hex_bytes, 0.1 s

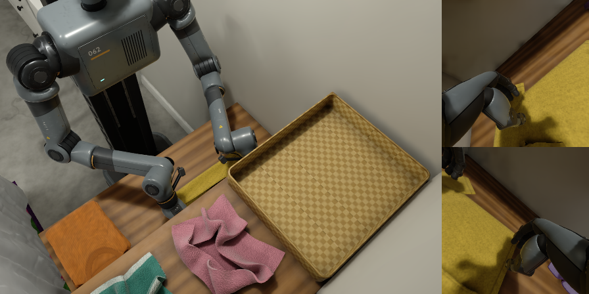R -85 1155 354, 1 100 0, 66 0 -75, 35, tips 17 21 123, 26 72 124, 6 72 125, -15 72 121. L 144 1155 478, -1 100 0, -57 -1 82, 40, tips 17 -19 124, 26 -75 125, 6 -75 124, -15 -75 121. Base. Camera 2010, 2 87 49, 100 -2 0

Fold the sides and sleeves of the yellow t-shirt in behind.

7FD858804800800800AC28008008008008008008008008008017F48007D97A080B80080D863A47800800800800800800800800800800800800800800800
